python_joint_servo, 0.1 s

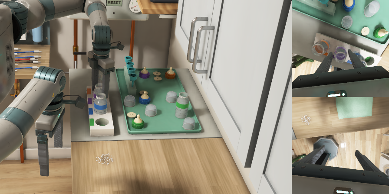R joints 93 63 -81 144 100 -96 82, 375 -281 183, 0 0 -100, 0 -100 0, 128. L joints 82 67 -91 139 -98 87 -63, 401 310 79, 0 0 -100, 70 -72 -1, 65. Torso joints 773. Base. Camera 715 -1343 1052, -6 86 -51, 99 12 8
right.servo_j([1.619, 1.104, -1.412, 2.518, 1.748, -1.669, 1.426])
right.gripper.move(0.128)
left.servo_j([1.435, 1.164, -1.585, 2.429, -1.712, 1.525, -1.098])
left.gripper.move(0.065)
torso.move(0.773)
base.move(0.000, 0.000, 0.000)

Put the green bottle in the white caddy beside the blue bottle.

left.servo_j([1.523, 1.156, -1.523, 2.406, -1.582, 1.591, -1.118])
